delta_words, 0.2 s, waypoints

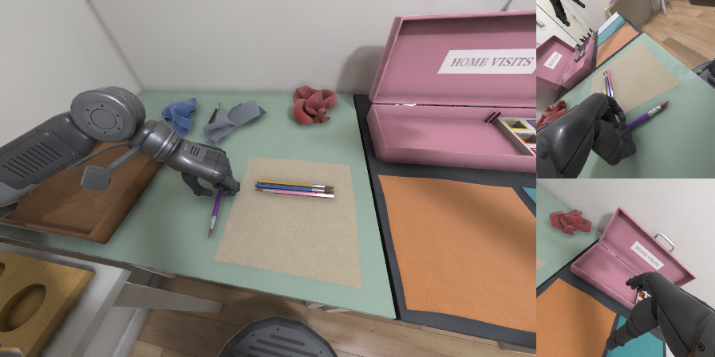R 388 141 172, 0 100 0, 19 0 98, 96, tips 15 -12 123, 21 106 124, 4 106 125, -13 107 122, -28 104 102. L -132 327 213, 0 100 -1, -100 0 5, 9, tips 18 -29 106, 18 -64 108, 6 -43 74, -10 -40 66, -21 -39 59. Base. Head 12 32. Camera 1114, -6 79 61, 100 7 0

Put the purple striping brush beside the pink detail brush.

R right 0 L down 7 open 1t500500500m500500500r500500499l500500500 B500500500
